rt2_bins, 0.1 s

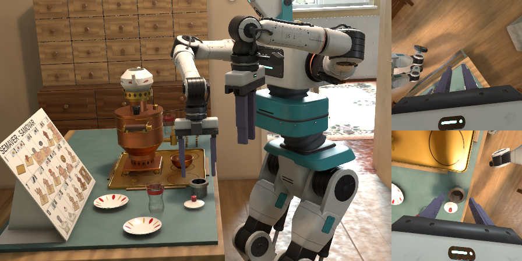R 488 120 87, 7 12 -99, -86 51 0, 79. L 530 433 286, 0 0 -100, 87 50 0, 31. Base. Camera 1266 1472 675, -48 -83 -28, -86 51 -4

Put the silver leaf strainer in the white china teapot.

0 128 127 119 128 128 128 98 128 128 128 128 128 128 193 128 128 128
